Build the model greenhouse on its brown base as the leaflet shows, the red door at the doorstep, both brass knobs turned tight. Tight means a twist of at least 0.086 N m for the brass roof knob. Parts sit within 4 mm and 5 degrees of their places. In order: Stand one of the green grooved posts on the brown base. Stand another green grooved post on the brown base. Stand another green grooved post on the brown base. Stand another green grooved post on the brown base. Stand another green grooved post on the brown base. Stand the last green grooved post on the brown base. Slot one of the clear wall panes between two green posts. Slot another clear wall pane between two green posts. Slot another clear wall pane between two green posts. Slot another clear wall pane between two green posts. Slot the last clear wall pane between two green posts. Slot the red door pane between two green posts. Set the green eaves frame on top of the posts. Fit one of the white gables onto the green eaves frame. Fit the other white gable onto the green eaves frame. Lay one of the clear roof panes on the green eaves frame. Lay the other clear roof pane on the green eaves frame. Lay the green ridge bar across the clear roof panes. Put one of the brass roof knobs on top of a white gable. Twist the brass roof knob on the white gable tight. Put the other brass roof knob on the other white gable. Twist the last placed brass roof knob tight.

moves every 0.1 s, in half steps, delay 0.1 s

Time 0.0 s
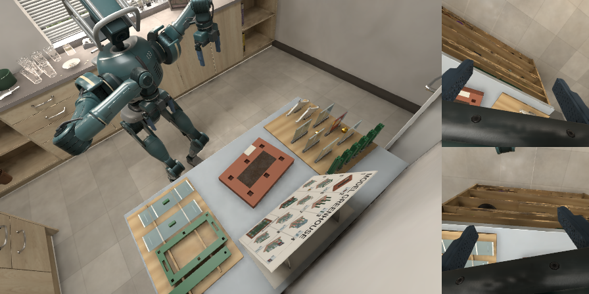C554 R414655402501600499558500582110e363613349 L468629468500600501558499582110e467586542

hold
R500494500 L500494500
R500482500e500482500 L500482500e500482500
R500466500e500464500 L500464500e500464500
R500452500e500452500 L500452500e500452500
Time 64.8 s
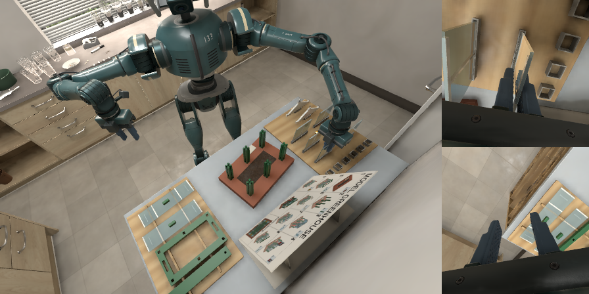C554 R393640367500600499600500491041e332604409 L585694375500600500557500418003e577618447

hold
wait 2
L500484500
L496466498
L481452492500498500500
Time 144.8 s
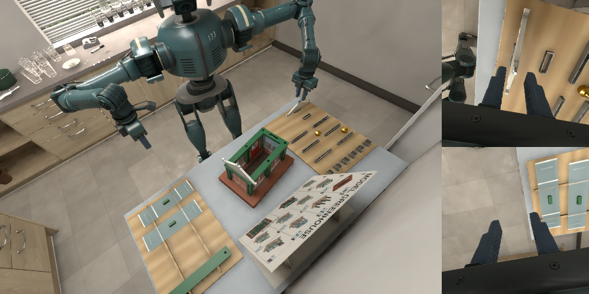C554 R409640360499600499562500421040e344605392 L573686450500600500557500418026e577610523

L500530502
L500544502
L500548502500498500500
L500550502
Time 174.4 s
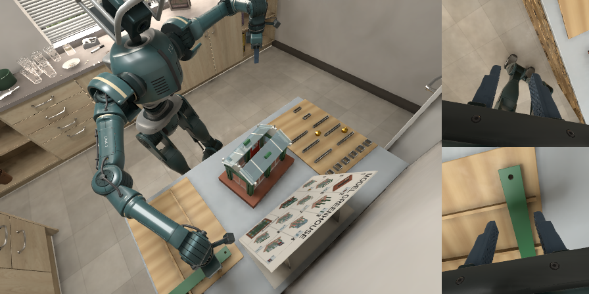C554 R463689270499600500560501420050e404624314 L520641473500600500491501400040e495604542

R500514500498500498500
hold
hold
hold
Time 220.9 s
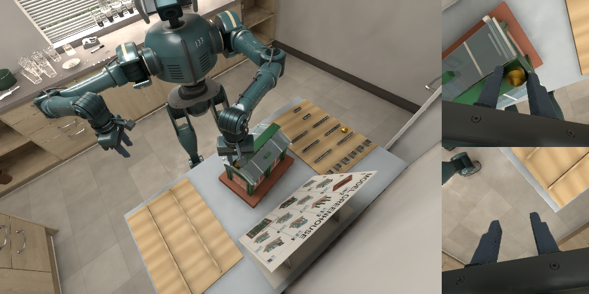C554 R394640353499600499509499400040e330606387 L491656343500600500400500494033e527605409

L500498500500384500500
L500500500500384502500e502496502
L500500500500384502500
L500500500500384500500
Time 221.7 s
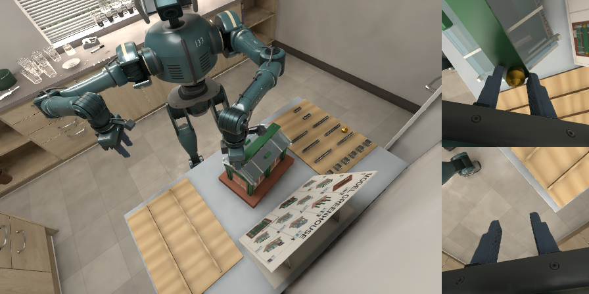C554 R394640353499600499509499400040e330606387 L491656343500600500524500403033e527605409

L502500500500382500500
L500500500500382500500
L500500500500386500500e502496504
L500500500500384500500
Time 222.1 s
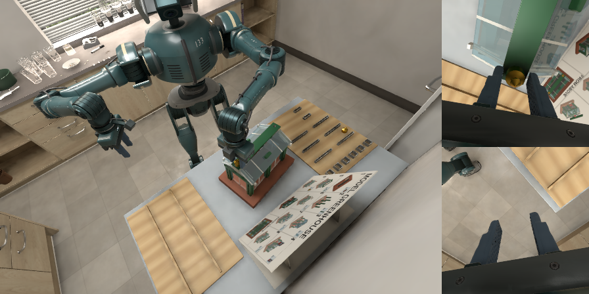C554 R394640353499600499509499400040e330606387 L491656343500600499583500444033e527604409

L500500500500384500500
L500500500500384502500e502496502
L500500500500386502500
L500498500500386500500
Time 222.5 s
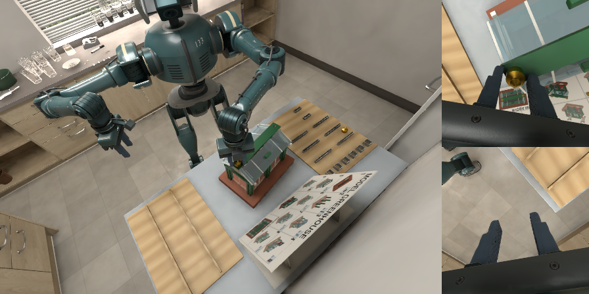C554 R394640353499600499509499400040e330606387 L491656343500600500597500524033e527603409

L500500500500384500500
L500500498500382500500e498494500
L500500500500384500500
L500498500500384500500
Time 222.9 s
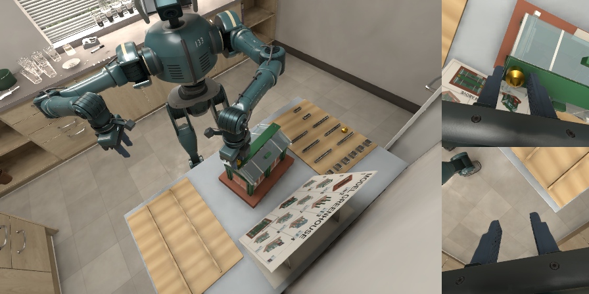C554 R394640353499600499509499400040e330606387 L491656343500600500548500588033e527603409

L500500500500434500488
L500502500500518500500
L500502500500584500500e500498500
L500502500500608500500
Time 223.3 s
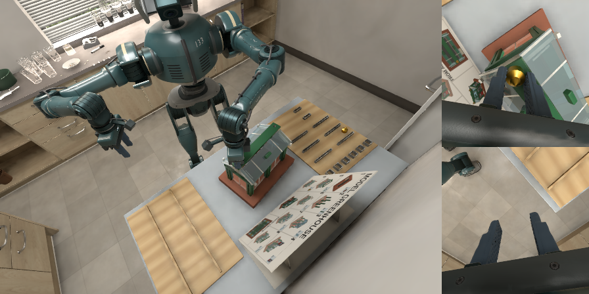C554 R394640353499600499509499400040e330606387 L491656343501600500517500599024e527603409

L500502500500612500500
L500502500500610500496
L500502500500610500500e502502502
L500502500500612500500
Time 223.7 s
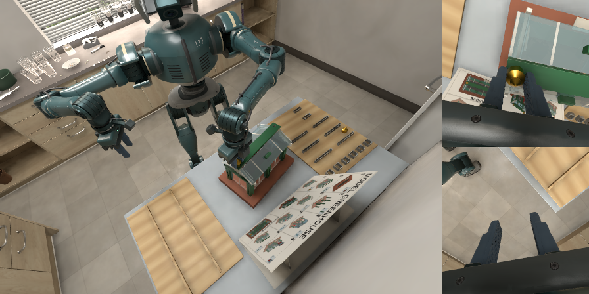C554 R394640353499600499509499400040e330606387 L491656343500600499582500557024e527603409

L500502500500612500500
L500502500500612500500e500500500
L500502500500610500500
L500500500500610498500
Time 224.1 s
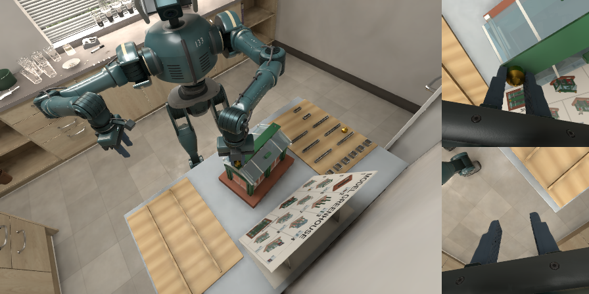C554 R394640353499600499509499400040e330606387 L491656343500600499598500481024e527604409

L500500500500610498500
L500500500500610500500e498498498
L500500500500612500500
L500500500500610500500
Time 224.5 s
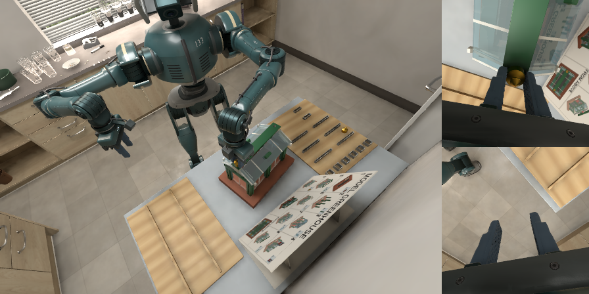C554 R394640353499600499509499400040e330606387 L491656343500600500555500416024e527604409

L500500500500610500500
L500500500500610500500e500498502
L500500500500610500500
L500500500498610500500
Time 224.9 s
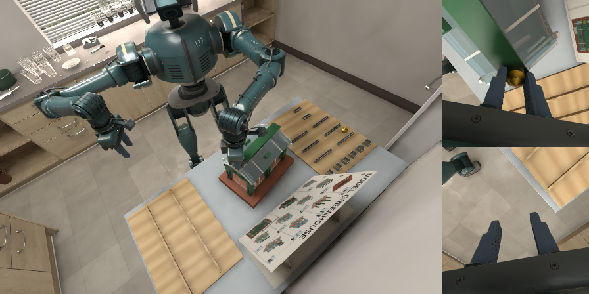C554 R394640353499600499509499400040e330606387 L491656343500600500488500401024e527604409

L500500500498610500500
L500500500500610500500e498498498
L500500500500588500500
L500500500500546500500
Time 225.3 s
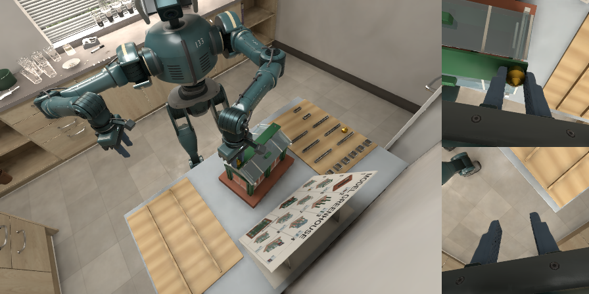C554 R394640353499600499509499400040e330606387 L491656343500600500421500438024e527605409

hold
hold
L500500500500520500500
L500500500500536500500
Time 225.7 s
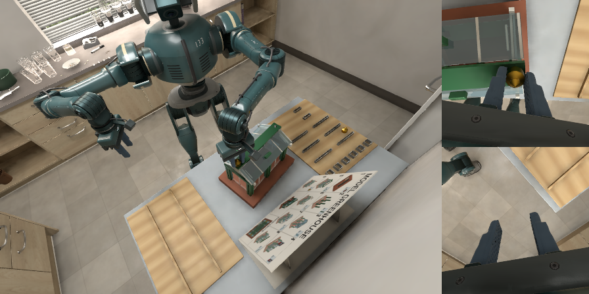C554 R394640353499600499509499400040e330606387 L491656343500600500410500456025e527605409

L500500500500528500500
hold
L500500500500502500500
hold
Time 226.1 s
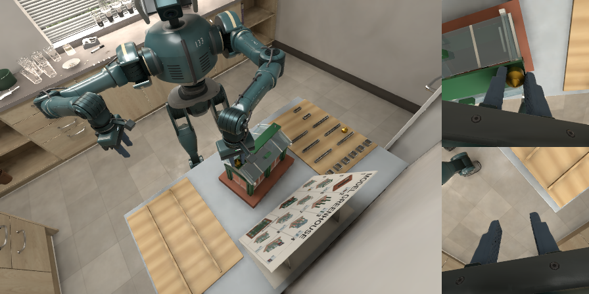C554 R394640353499600499509499400040e330606387 L491656343500600500404500471024e527605409

hold
L500500500500520500500
L500500500500536500500
L500500500500528500500
L500500500500512500500
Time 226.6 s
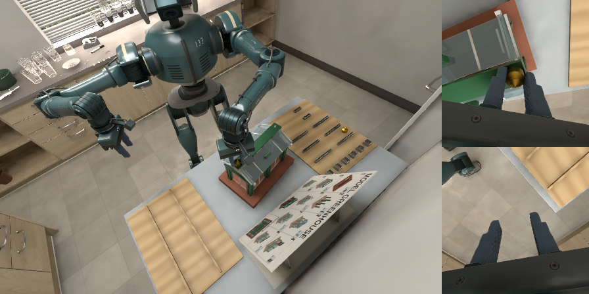C554 R394640353499600499509499400040e330606387 L491656343500600500401500486024e526605408

hold
hold
L500500500500500500514
hold
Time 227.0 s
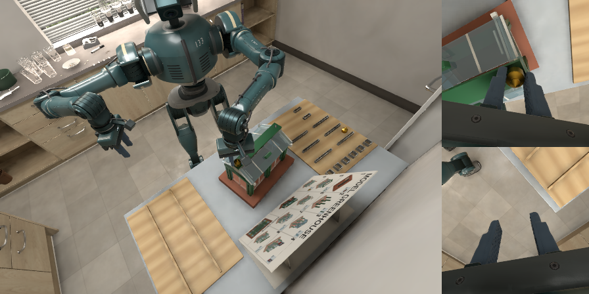C554 R394640353499600499509499400040e330606387 L491656343500600500401500488025e526605408

hold
hold
L500498500
L500482500
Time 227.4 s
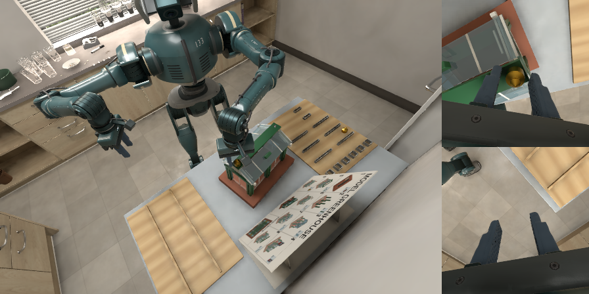C554 R394640353499600499509499400040e330606387 L491656343500600500401500488038e526605408

L502462500
L504450504500496500500e503470506
L513448509500490500500e509468507
L538462519500474500500e534480519
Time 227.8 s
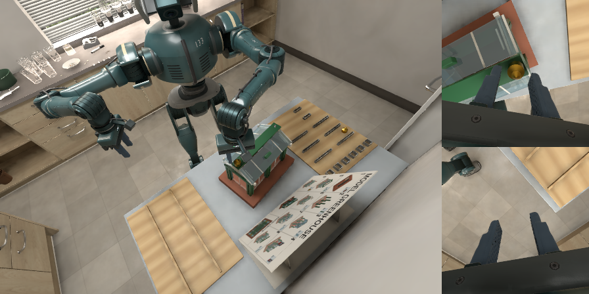C554 R394640353499600499509499400040e330606387 L491649343500600500401500487038e526602409

L561482531500458500500e557490531
L580504541500446500500
L589518546500438500500
L593526548500436500500
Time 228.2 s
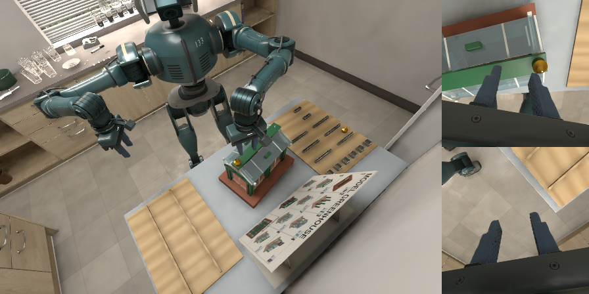C554 R394640353499600499509499400040e330606387 L502645349500600500408500461038e537599415

L595532550500434500500
L597536549500432500500e568512566
L597538551502430500500
L599536551502430500500
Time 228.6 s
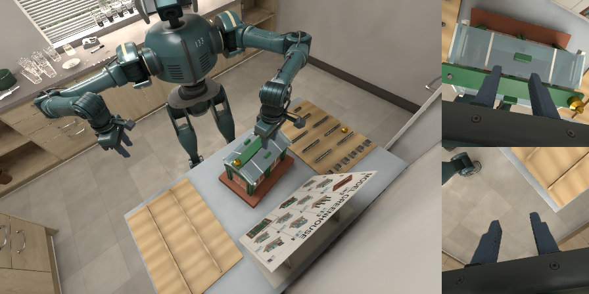C554 R394640353499600499509499400040e330606387 L525652360500600499441500419038e556603431

L599538551500430500500
L599538551500430500500
L599538551500432500500
L599538551500432500500e532514567
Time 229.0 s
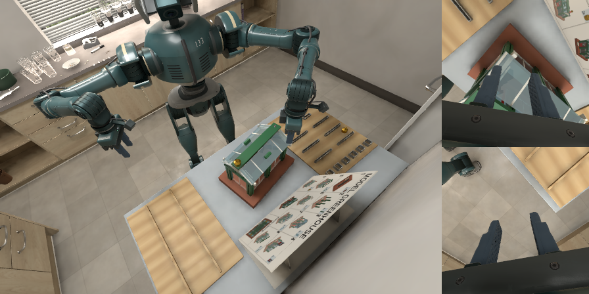C554 R394640353499600499509499400040e330606387 L545660371500600500488500401038e565608446

L597538551500432500500e526506560
L599538553502430500500
L599536551500430500500
L599538551500430500500
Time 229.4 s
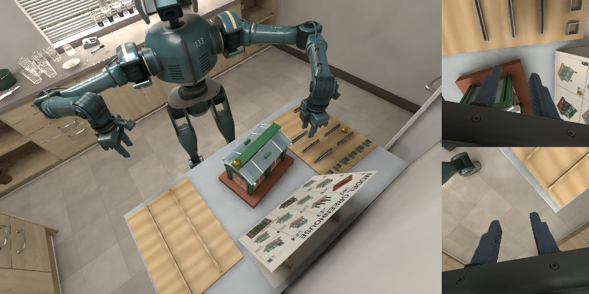C554 R394640353499600499509499400040e330606387 L566668382500600500537500407038e570610458

L599538551500432500500
L597538551500432500500
L599538551500432498500
L597538549502432498500
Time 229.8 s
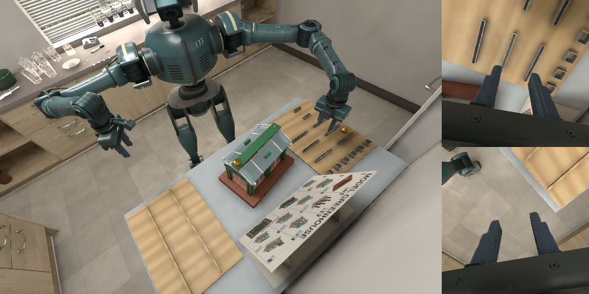C554 R394640353499600499509499400040e330606387 L587676392500600500578500437038e572614467

L595540548500434500500e501506512
L593544548500436500500
L587546546500440500500
L574548539500448500500
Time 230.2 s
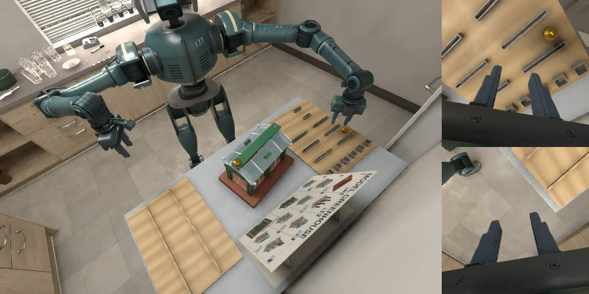C554 R394640353499600499509499400040e330606387 L607685403500600500598500480038e572616467

L561546531500458498500
L540542520500472498500
L519532508500486498500
L506518501
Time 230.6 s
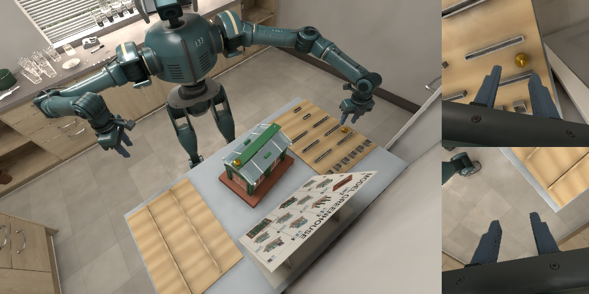C554 R394640353499600499509499400040e330606387 L617693408500600500600500506038e571620464

L502506500
L500500500500500500500
hold
L500502500
L506514499
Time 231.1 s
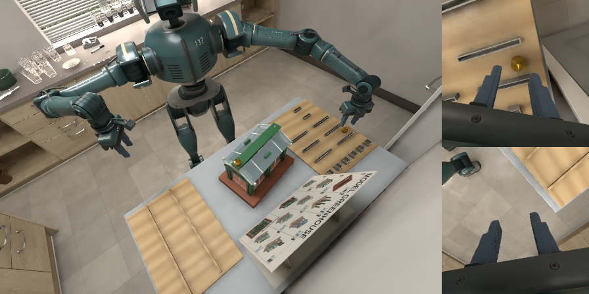C554 R394640353499600499509499400040e330606387 L618695409501600500600499508038e570621463

L510528499
L508542499
L502548500
L500542500
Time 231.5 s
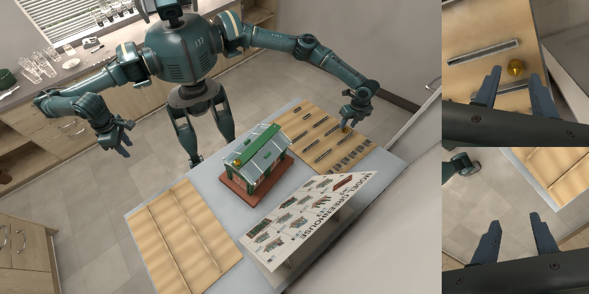C554 R394640353499600499509499400040e330606387 L620702408500600500600500508038e569624460

L500530500500500500462
L500518500
L500508500
hold
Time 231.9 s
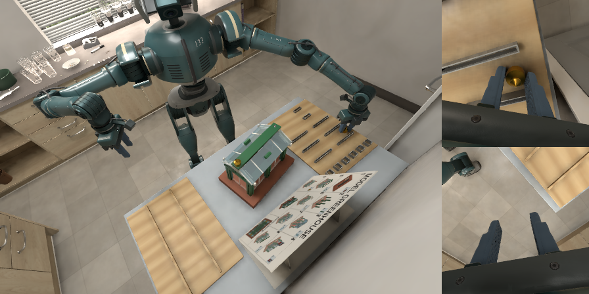C554 R394640353499600499509499400040e330606387 L619708408500600500600500508025e567628457

hold
L500502500
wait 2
L500484500
L496466498500498500500
L479448494500486500500e518462539
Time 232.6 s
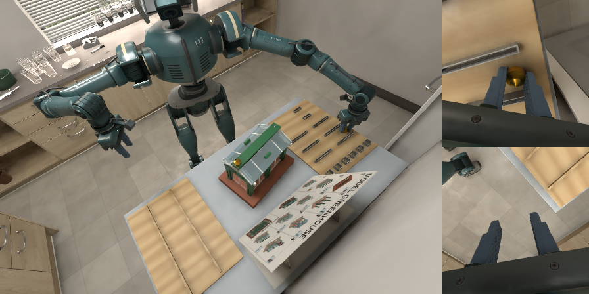C554 R394640353499600499509499400040e330606387 L619707408500600500600500508024e568628457

L457440486500472500500e518456549
L434438482500458500500e518460549
L420436477500450502500e512464543
L407436474500442502500
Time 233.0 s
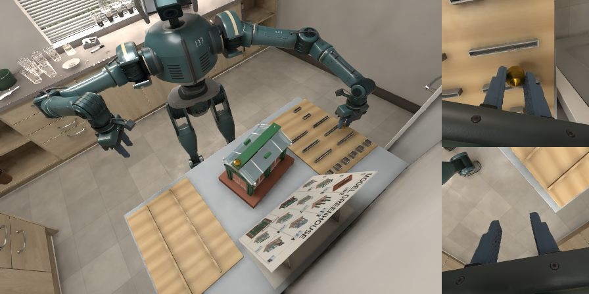C554 R394640353499600499509499400040e330606387 L611695406501600500597499526024e571619466

L401434471500438502500
L399438469500436502500
L395436467500434502500
L393436468500432500500
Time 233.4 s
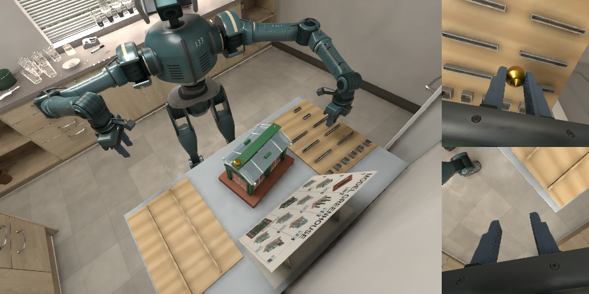C554 R394640353499600499509499400040e330606387 L592682401501600500577499564024e573614472

L393436468500432500500e500478480
L393438468500432502500
L395438467500434502500
L395436467500432502500
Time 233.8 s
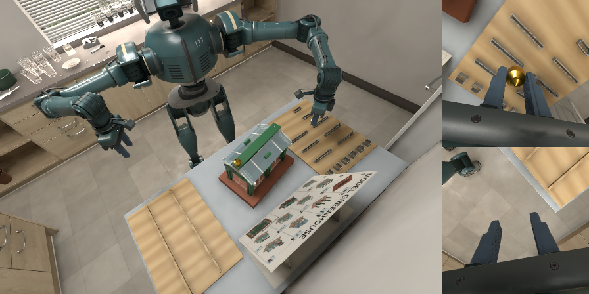C554 R394640353499600499509499400040e330606387 L567667393501600500533500595024e572609467

L393436468500432502500
L395438469500432500500
L397440469500434500500e480468440
L411448474500442500500
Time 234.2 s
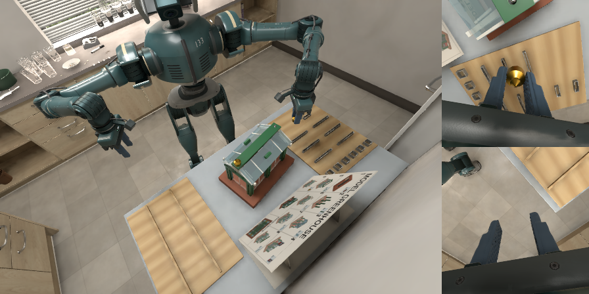C554 R394640353499600499509499400040e330606387 L547655388500600500491500600024e570607459

L424454479500450500500
L444466485500464502500
L465478489500476502500
L483490493
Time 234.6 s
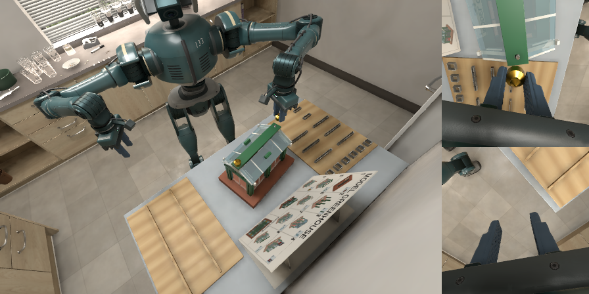C554 R394640353499600499509499400040e330606387 L530645383500600500455500589024e565601448

L494496497498496500500
L500500500
hold
L502502500
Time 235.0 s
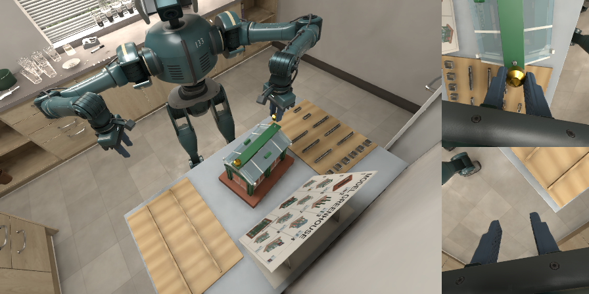C554 R394640353499600499509499400040e330606387 L529644382500600500452500588024e565600447

L500516500
L502530500
L502538500
L502540500
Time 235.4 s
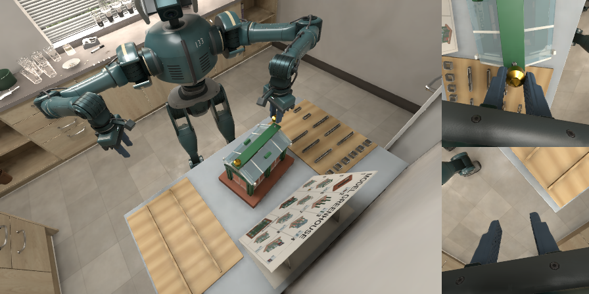C554 R394640353499600499509499400040e330606387 L529648382500600500452500588024e566603448

L500534500
L500528500
L500514500
hold
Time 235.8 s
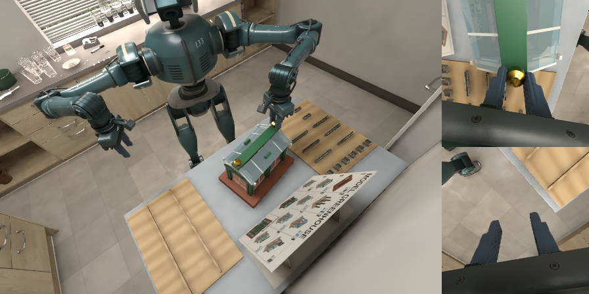C554 R394640353499600499509499400040e330606387 L529655382500600500452500588024e566605448

L500502500
hold
L500502500500508500506
L500502500500546500500
L500502500500588500500e500500500
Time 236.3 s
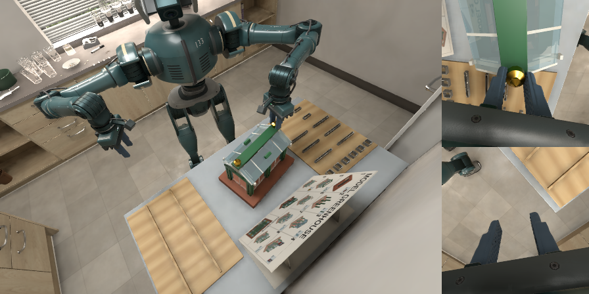C554 R394640353499600499509499400040e330606387 L529655382500600500454500589024e566605448

L500502500500610500500
L500502500500614498500
L500502500500616498500e500500500
L500502500500614500500
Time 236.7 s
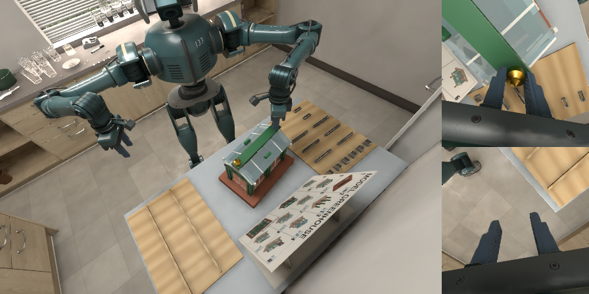C554 R394640353499600499509499400040e330606387 L529655382500600500522500597024e566606448

L500502500500618500500
L500502500500616500500
L500502500500616500500e500500500
L500502500500614500500
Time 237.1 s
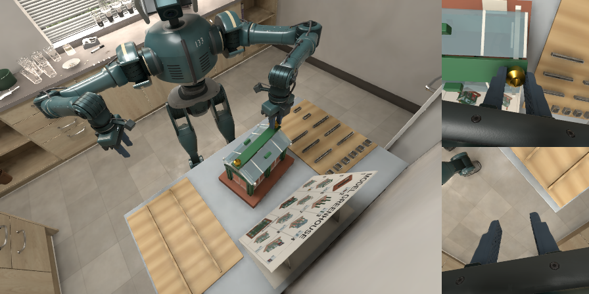C554 R394640353499600499509499400040e330606387 L529655382500600499592500540024e566606448

L500502502500614500500
L500502502500614498500
L500502500500614498500e500500500
L500502500500614500500
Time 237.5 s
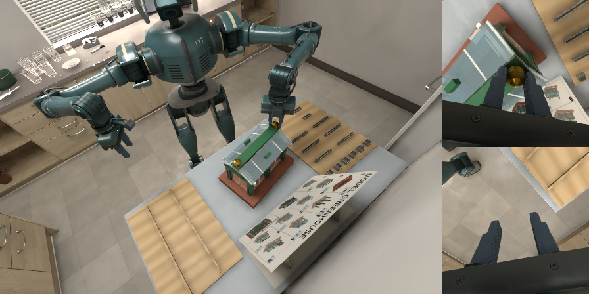C554 R394640353499600499509499400040e330606387 L529655382500600499592500460025e566607448

L500502500500616500500
L500502500500616498500e500500500
L500500500500616498500
L500500500500616500500
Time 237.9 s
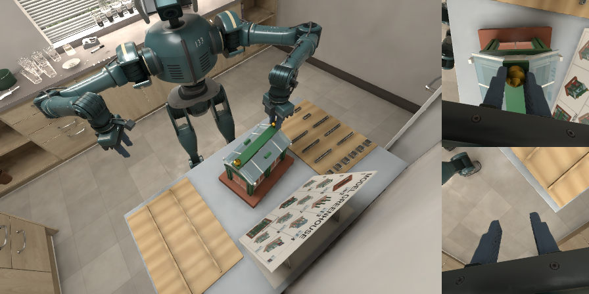C554 R394640353499600499509499400040e330606387 L529655382500600499532499405024e566607448

L502500500500616500500
L502500500500614500500e500498500
L500500500500616500500
L500500500500614500500
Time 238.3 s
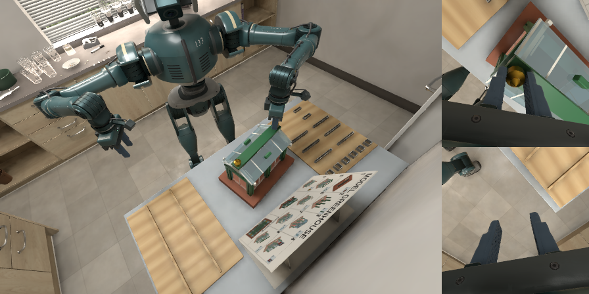C554 R394640353499600499509499400040e330606387 L529655382499600500461500408024e566608448

L500500500498614500500
L500500500498616500500e500496502
L500500500498614500500
L500500500500610500500
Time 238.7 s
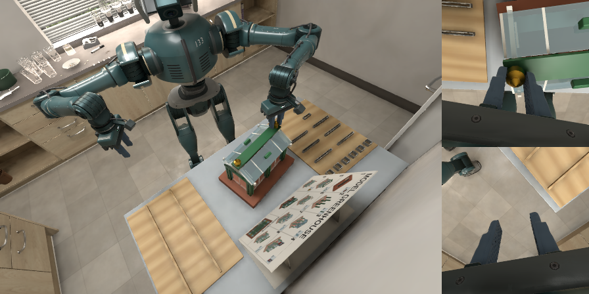C554 R394640353499600499509499400040e330606387 L529655382500600500403500477024e566607448

L500500500500570500500
hold
hold
hold
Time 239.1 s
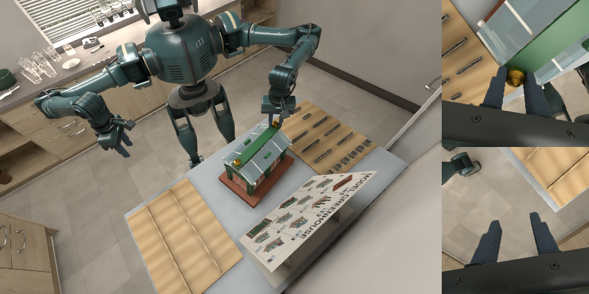C554 R394640353499600499509499400040e330606387 L529655382500600500402500518024e566608447

L500500500500500500510
L500500500500500500509
hold
hold
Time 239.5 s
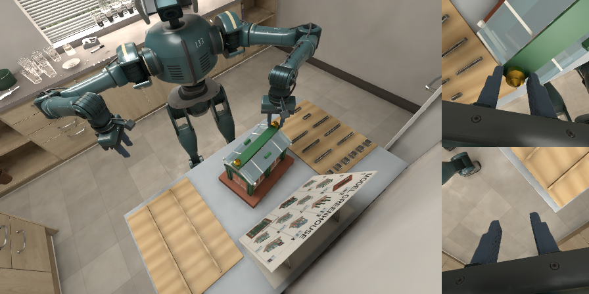C554 R394640353499600499509499400040e330606387 L529655382500600500402500518033e566608447

L500500500500476500500
L500500500500430500500
L500502500500396500500e500496500
L500502500500386500500
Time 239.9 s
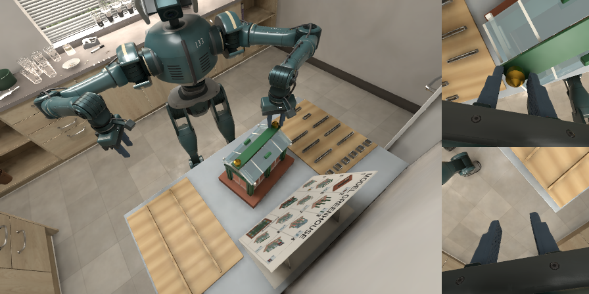C554 R394640353499600499509499400040e330606387 L529655382500600500403500476033e566608447

L500500500500384500500
L500500500500382500500
L500500500500384500500e500490502
L500500500500384500500
